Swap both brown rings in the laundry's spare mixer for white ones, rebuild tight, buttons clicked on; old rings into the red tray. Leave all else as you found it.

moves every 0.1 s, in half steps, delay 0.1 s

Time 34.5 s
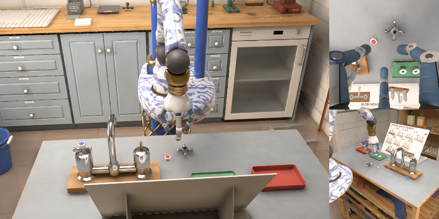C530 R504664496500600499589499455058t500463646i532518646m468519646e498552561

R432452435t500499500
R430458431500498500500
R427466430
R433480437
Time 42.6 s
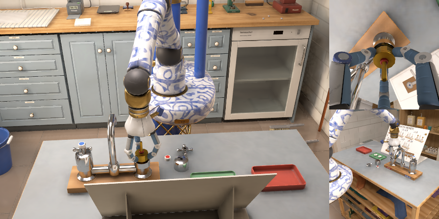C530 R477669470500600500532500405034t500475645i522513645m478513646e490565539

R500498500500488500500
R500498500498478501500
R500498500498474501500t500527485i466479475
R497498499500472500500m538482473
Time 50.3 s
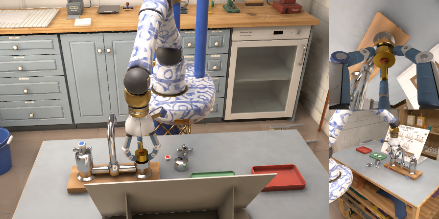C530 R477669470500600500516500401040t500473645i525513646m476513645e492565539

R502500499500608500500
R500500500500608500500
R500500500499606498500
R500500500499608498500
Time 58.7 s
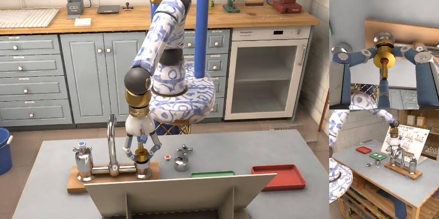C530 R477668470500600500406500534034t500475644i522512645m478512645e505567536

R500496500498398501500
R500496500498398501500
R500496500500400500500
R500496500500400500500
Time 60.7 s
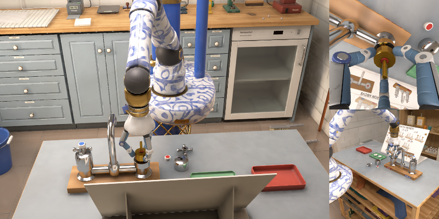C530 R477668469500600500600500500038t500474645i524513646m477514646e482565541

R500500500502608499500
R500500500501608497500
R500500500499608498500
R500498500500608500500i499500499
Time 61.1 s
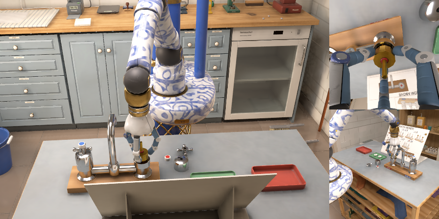C530 R477668470500600500570500428040t500473645i525513646m476514646e487565540

R502498499502608499500
R502500499502610499500
R500500500500610500500
R501500502500608500500
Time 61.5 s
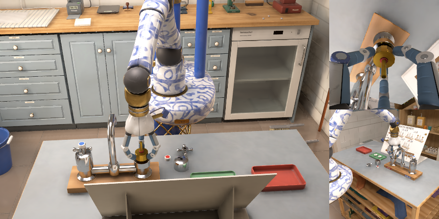C530 R477668469500600500493500400039t500472645i524513645m476513646e493565539

R501500502499608498500m501500499
R500500500499608498500
R500500500500608500500t500501500
R502500499502610499500
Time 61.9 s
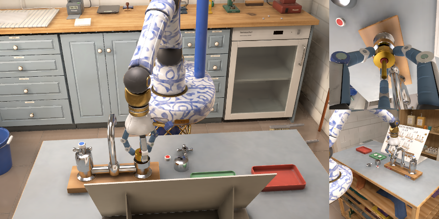C530 R477668470500600500422500438040t500472645i525513645m476514645e498565538

R502500499501608497500
R500500500500608500500m501498500
R501500502500610500500
R502500499502610499500
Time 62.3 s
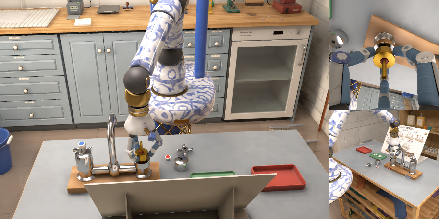C530 R477668470500600500401500516039t500473645i525513645m476514645e504566536

R500500500502608499500i499500500e535512490
R500500500500584500500t500498501i501502501m498501501
R500500500500546500500t500509497i486493495m513492495
R500500500500518500500t500521491i472485485m527484485
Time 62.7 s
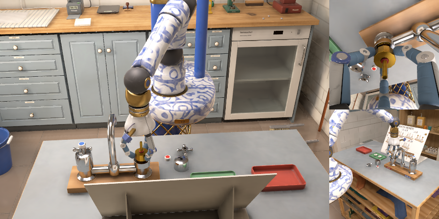C530 R477668470500600500440500580040t500473645i526514646m476514646e510569535

Rt500529484i463479474m536479474
Rt500526487i466482478m533481477
Rt500523489i469483481m530483481
Rt500521490i471485483m528484483
R500498500500476500500t500518492i474486485m525485485
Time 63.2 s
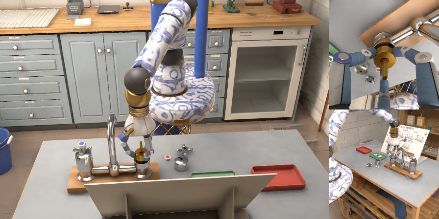C530 R477668470500600500447500585033t500476644i523512645m479512645e511569534

R500498500500436500500t500517492i475487486m524486486
R500498500498408501500t500517493i476487487m524487487
R500498500498400501500m523487487
R500498500500400500500t500516493i477486487
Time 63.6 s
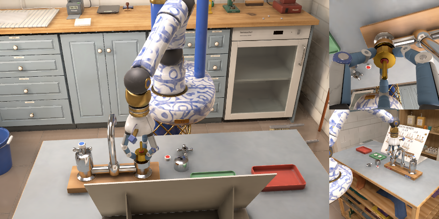C530 R477668470500600500417500556034t500476645i522513645m478512645e508568535

R500498500500400500500i478487488m523488488
R500498500498400501500t500515493m522488488
R500498500498400501500i479488489
R500498500498400501500t500515494m522489489
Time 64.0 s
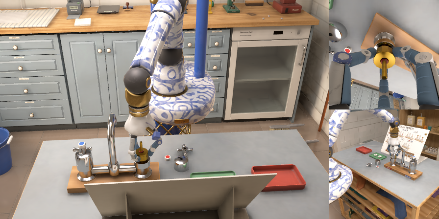C530 R477668470500600500400500492034t500475645i522513645m478512645e502566537

R500498500500400500500
R500498500500402500500
R499498498498400501500
R500498500498400501500t500514494i480488490m521489489
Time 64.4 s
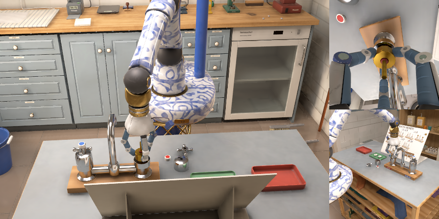C530 R477668470500600500434500425034t500475645i522513645m478512645e497565538

R500498500500400500500m521490489
R500498500500398500500i481489490
R500498500498400501500
R500498500498400501500m520490490
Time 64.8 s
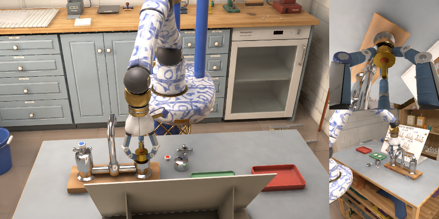C530 R477668470500600500515500401034t500475645i522513645m478512645e492565539

R500498500500400500500
R500498500500400500500
R500498500500400500500
R500498500498400501500
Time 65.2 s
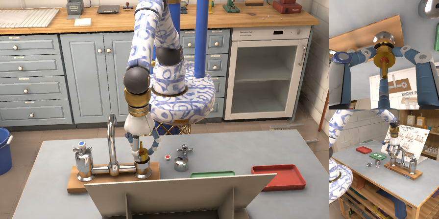C530 R477668470500600500579500439034t500475645i523513645m478512645e487565540

R500498500498400501500
R498496501500422500500t500507498i490494496m510495496
R498498501500466500500t500501500i499500500m501500500
R500498500500516500500t500499500i501500500m499500500
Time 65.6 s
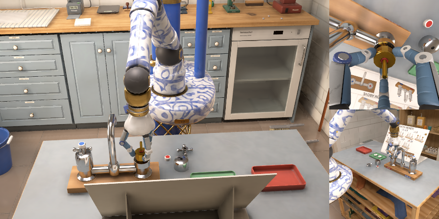C530 R477668469500600500600500499034t500475645i522513645m478512645e482565541

R501498502500564500500t500498500i501500500m499500500
R501500502500592500500i501501499m499500499
R500500500499600498500
R500500500499600498500
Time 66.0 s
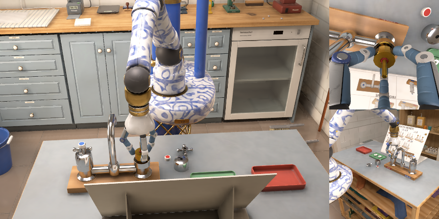C530 R477668470500600500594500467040t500473645i525513646m476514646e485565541

R500498500502600499500
R500498500502600499500
R502500499500600500500
R500500500499598498500
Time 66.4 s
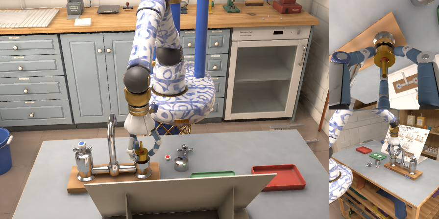C530 R477668470500600500553500415040t500473645i525514645m476514645e490564540

R500500500499598498500
R500500500502600499500
R502500499502600499500
R502500499500600500500
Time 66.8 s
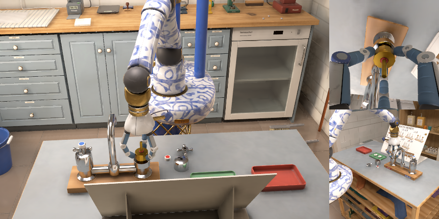C530 R477668470500600500480500402040t500472645i525514645m476514645e495565539

R501500502500598500500t500501499
R500500500499598498500
R502500499499600498500
R500500500502598499500
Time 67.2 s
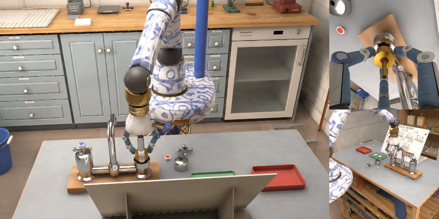C530 R477668470500600500418500443040t500473645i525514645m475514645e500565538

R500500500502600499500
R500500500500600500500m501499500
R501500502500598500500
R500500500500600500500
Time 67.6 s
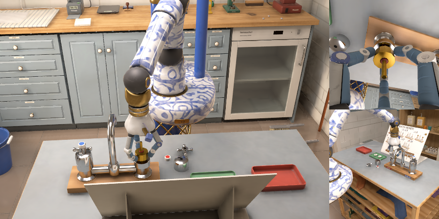C530 R477668470500600500403500526040t500473645i525514645m475514645e505567536

R500500500502600499500
R500500500502580499500t500500502i498499501m498502501
R500500500500542500500t500496502i502501501m499501501
R500500500500516500500t500509497i486492495m514492494
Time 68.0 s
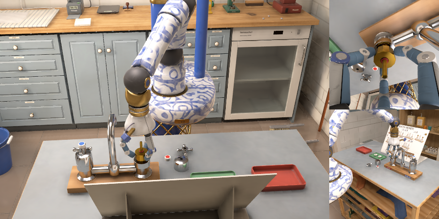C530 R477668470500600500439500579040t500473645i525514645m476513645e510568535

Rt500523489i471484484m530483483
Rt500530484i463479475m537479474
Rt500526486i466481477m533481477
Rt500523488i469482480m531483480
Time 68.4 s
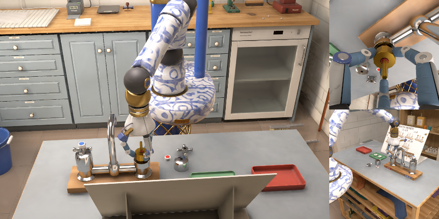C530 R477668470500600500449500586034t500475645i522513645m479512645e510569534

R500498500498476501500t500521490i472484483m528484483
R500498500498436501500t500520491i473485484m527485484
R500498500498408501500t500519491
R500498500500400500500i474485485m527486485
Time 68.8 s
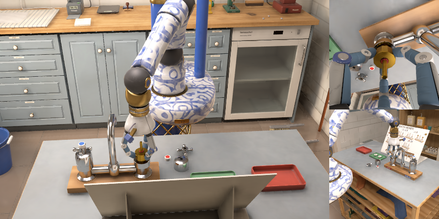C530 R477668470500600500425500566034t500475645i522513645m479512645e509568535

R500496500500398500500t500519492m526486485
R500496500498398501500
R500498500498400501500t500518492i475485486
R500498500498400501500i476485486m526487486
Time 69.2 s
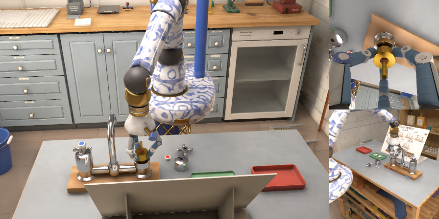C530 R477668470500600500400500503034t500475645i522513645m478512645e503566537

R499496498498400501500t500517493i477486487m525488487
R500496500500400500500t500516493i478486488m524489488
R502498499500400500500i478487488
R502498499498398501500t500515493i479487488m523489488
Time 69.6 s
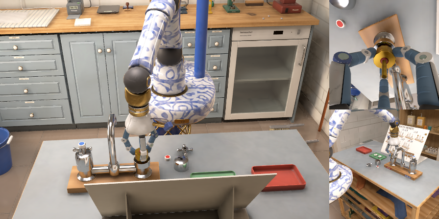C530 R477668470500600500432500426034t500475645i522513645m478512645e498565538

R500496500498398501500t500515494i479488489
R500498500500400500500m522489489
R500498500500400500500
R500496500498400501500
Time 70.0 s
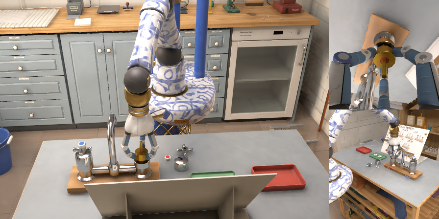C530 R477668470500600500494500400034t500475645i522513645m478512645e493565539

R500496500498400501500t500514494i480488489m522490489
R500498500500398500500i480488490
R500498500500400500500t500513495i481488490m521491490
R500496500500400500500
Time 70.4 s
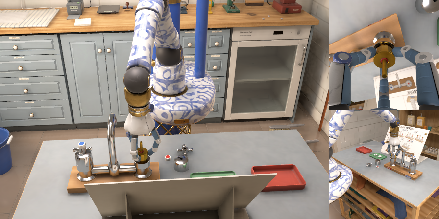C530 R477668470500600500566500425034t500475645i522513645m478512645e488565540

R501496502500398500500
R499498503498398501500
R499498503498424501500t500507498i490494496m511495496
R498498501500466500500t500499500i500499500m501500500
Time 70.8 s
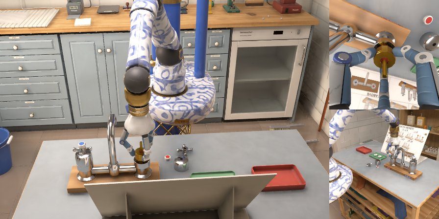C530 R477668469500600499600500499034t500475645i523513645m478512645e483565541

R498498501502516499500i501500500m499500500
R499498503500568500500t500498500i501500500m499501500
R501498502500598500500i501501500
R502500499501606497500m500499499
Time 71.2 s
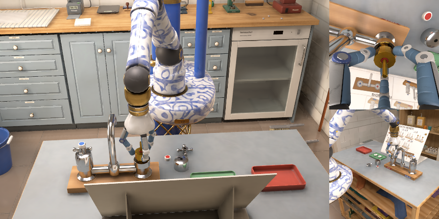C530 R477667470500600500599500484039t500473646i525513646m476515646e483565541

R499500498501608497500
R500500500500608500500
R503498501500606500500
R502500499500606500500m499500500
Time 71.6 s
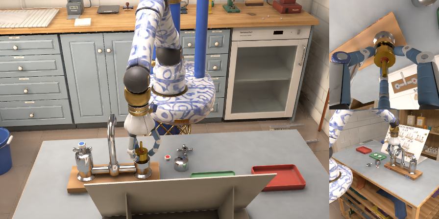C530 R477667470500600500555500417040t500472646i525514646m476514645e489564540

R500500500502606499500
R500500500501606497500
R500500500499606498500
R500500500500606500500
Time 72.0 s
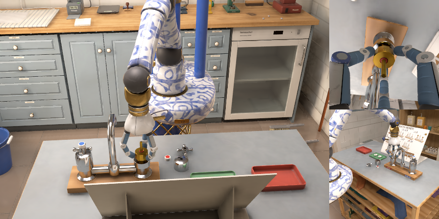C530 R477667470501600500468500405041t500472646i525515646m475514645e494565539

R500500500500606500500
R500500500500606500500
R500500500502606499500
R500500500502606499500
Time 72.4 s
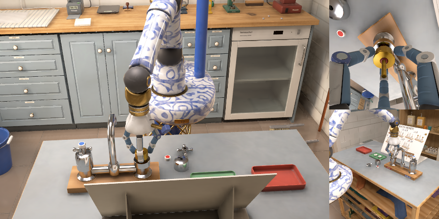C530 R477667470500600500409500458041t500472646i525515646m475514645e499565538

R500500500500606500500e532506494
R501500502500606500500
R501500502500584500500t500502501i497499501m502499501
R500500500500546500500t500510497i486492495m513493496
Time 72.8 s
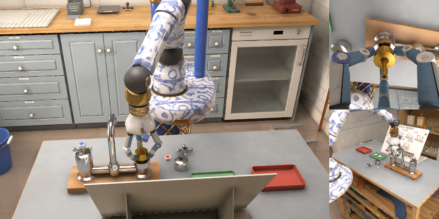C530 R477667470500600500407500536041t500472646i525514646m475514645e505567536

R500500500500516500500t500522490i471484484m527485485
R500498500500504500500t500527486i466480477m533481478
R500498500t500521490i472485483m526484484
Rt500518492i476487487m522486488
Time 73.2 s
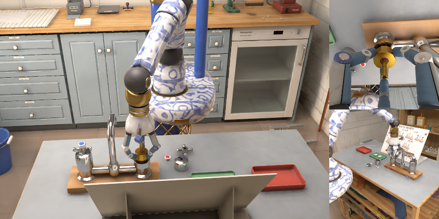C530 R477668470500600500412500548034t500476645i522512646m479513645e507567536

Rt500515494i478489489m520488490
R500496500500492500500t500521490i472485483m526485484
R500496500500476500500t500522489i471484482m528484483
R500496500500452500500t500517492i478487487m522488488
R500496500498422501500t500515494i480488490m520489490
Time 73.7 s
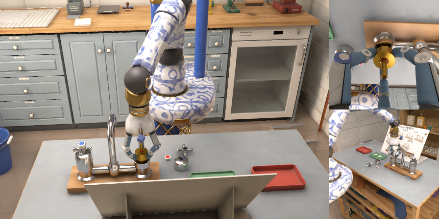C530 R477668470500600500407500536034t500476645i522513646m478512645e506567536

R500496500498406501500t500516493i479487489m521488489
R500494500500400500500t500519491i476485486m525487486
R500496500500398500500t500521490i473484484m527486484
R500496500498398501500i473483483m528485483
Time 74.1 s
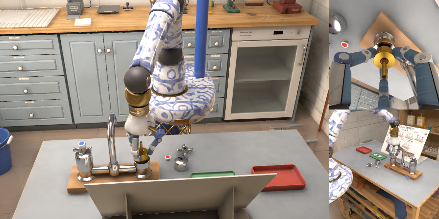C530 R477668470500600500406500466034t500475645i521513646m478512645e502566537

R500494500498398501500
R500494500500400500500
R500494500500400500500
R500494500498400501500i474484484m527486484
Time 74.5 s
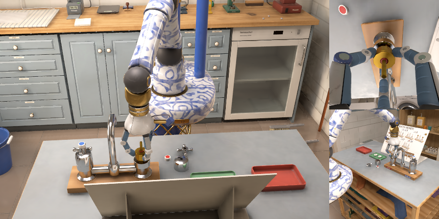C530 R477668470500600500456500410034t500475645i521513646m478512645e496565538

R500494500498400501500
R500494500498400501500
R500494500500398500500
R500494500500398500500
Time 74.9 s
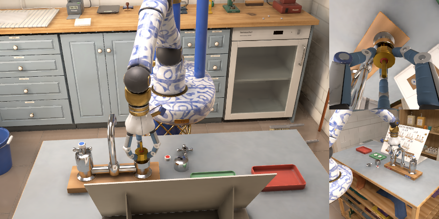C530 R477667470500600500531500405034t500475645i521513646m478512645e491564540

R500494500498398501500
R500494500498400501500
R500492500499400503500
R499496503501400502500
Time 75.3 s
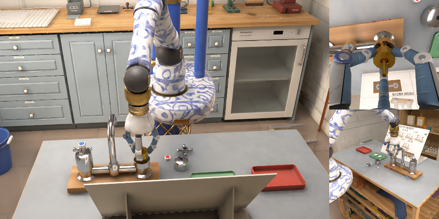C530 R477667470500600500589500454034t500475645i522513646m478512645e486564541

R499500503500416500500
R500498500500446500500
R500496500500472500500
hold
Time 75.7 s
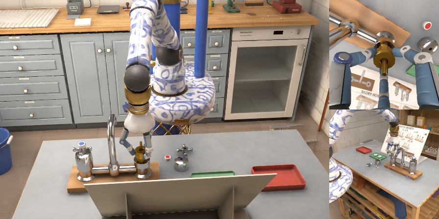C530 R477666470500600500600500506034t500475645i522513646m478512645e483564542

hold
Rt500515494i481488490m520490490
Rt500514494i483489491m519491491
R501492502
R501478502i482489491m519490491
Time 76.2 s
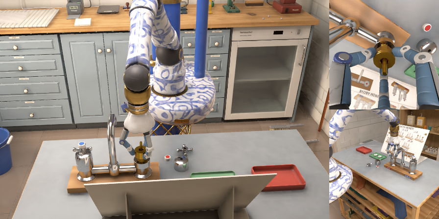C530 R477666470500600500600500508034t500475645i522512646m478512645e482564542

R501458502i481488490m519489490
R500438500
R501434502t500517493i477487488m522488488
R501444502t500520491i475485485m525486486
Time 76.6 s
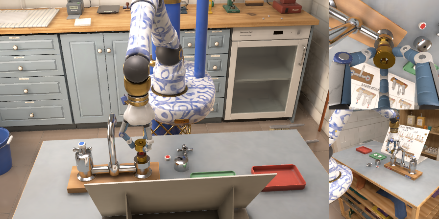C530 R477658470500600499600500508034t500475645i522512646m478512645e483562545

R502464510502504499500t500522489i472484483m527484483
R507484523502508499500
R512508545500514500500m527485484
R518530562500520500500t500521490
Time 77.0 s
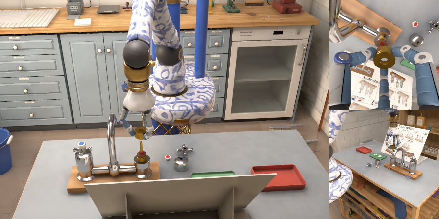C530 R478649472500600500600500505034t500476645i522512646m478512645e485559549

R521548572500524500500
R523560573500526500500
R522566571502528499500
R522570569502528499500
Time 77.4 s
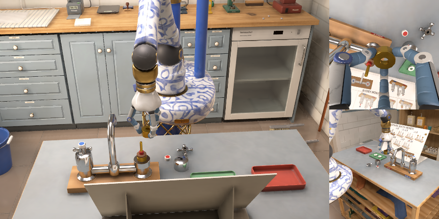C530 R482657485500600499599500490034t500476645i522512646m478512645e489554558

R518576562502528499500
R517582556500528500500
R513580542500526500500
R508572527500522500500
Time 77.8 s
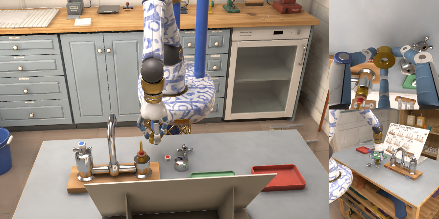C530 R487676501500600499594500466034t500476645i522512646m479512645e490554557

R502558514500514500500
R501538506
R500520500t500511495i485491493m514491493
Rt500499500i499500500m501500500
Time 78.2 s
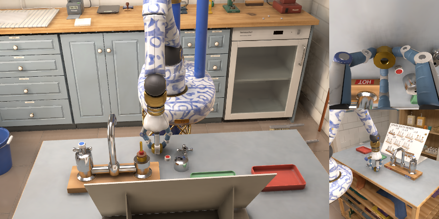C530 R488689505500600500590500456034t500476645i522512646m479512645e489558550

R500500500500498500500i501500500m499500500
Rt500499500i501501500m499501500
Rt500499500i501501500m499501500
Rt500498500i501501500m499501500
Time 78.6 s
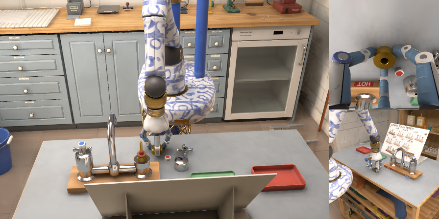C530 R488690506500600500590500456038t500473645i524514646m476513646e489558549

Ri501501500
Ri501500500
R500498500t500499500i501501500m499501500
R500484500t500498500i502501500m498501500
R500466500t500500501i499500500m500500501
R499442498t500501500i496498499m503498500
